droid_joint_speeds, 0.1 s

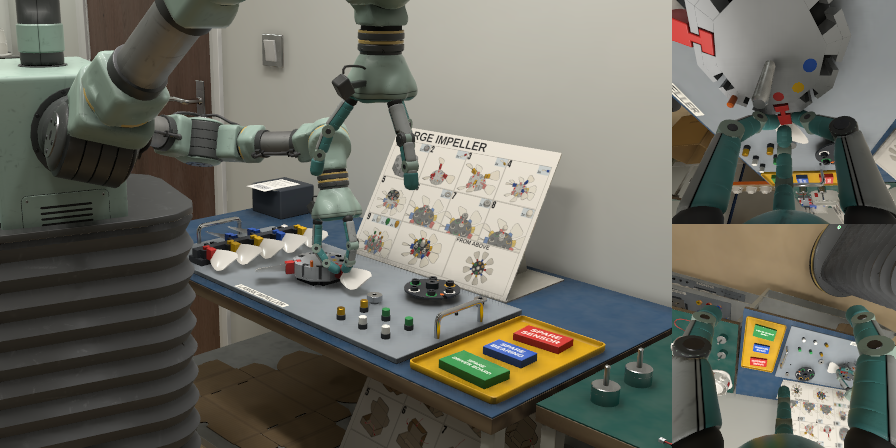R joints -17 133 25 111 -79 93 95, 389 -348 342, 0 0 -100, 0 100 0, 142, tips 0 -82 147, 71 41 147, -71 41 147. L joints 69 24 -72 83 -132 101 58, 550 65 55, -1 -27 -96, 83 54 -16, 11, tips 0 19 146, 9 -9 144, -9 -4 144. Torso joints 356. Base. Camera -177 -1342 584, 43 86 -27, 89 -45 0

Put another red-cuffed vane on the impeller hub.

[0.00, 0.00, 0.00, 0.01, 0.00, 0.00, 0.01, 0.00, 0.000, 0.000, 0.000, 0.000, 0.000, 0.000, 0.000, 0.000, 0.000, 0.04, -0.03, 0.00, 0.00, 0.00, 0.03, 0.02, 0.83, 0.000, 0.018, 0.009, 0.043, -0.022, 0.016, -0.051, -0.026, 0.020, 0.000, 0.000, 0.000, 0.00]
